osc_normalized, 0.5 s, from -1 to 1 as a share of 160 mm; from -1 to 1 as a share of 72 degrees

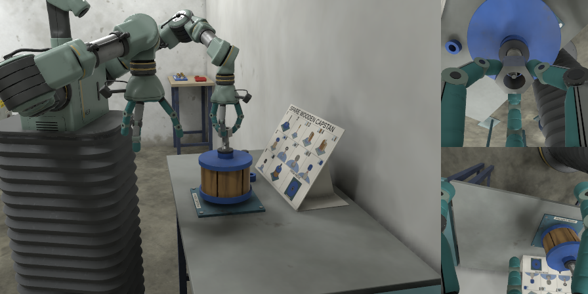R 384 -320 327, 0 0 -100, 0 100 0, 142, tips 0 -82 147, 71 41 147, -71 41 147. L 536 30 253, 0 0 -100, -8 -100 0, 34, tips 0 25 146, 22 -13 146, -22 -13 146. Base. Camera 678 -1242 599, -12 95 -30, 99 12 0

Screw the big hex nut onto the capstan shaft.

[0.000, 0.000, 0.000, 0.000, 0.000, 0.000, -1.00, 0.000, 0.000, 0.000, 0.000, 0.000, 0.000, 0.000, 0.000, 0.000, 0.001, 0.000, -0.073, 0.000, 0.000, 0.000, 0.72, 0.000, 0.000, 0.000, 0.000, 0.000, 0.000, 0.000, 0.000, 0.000, 0.000, 0.000, 0.000]
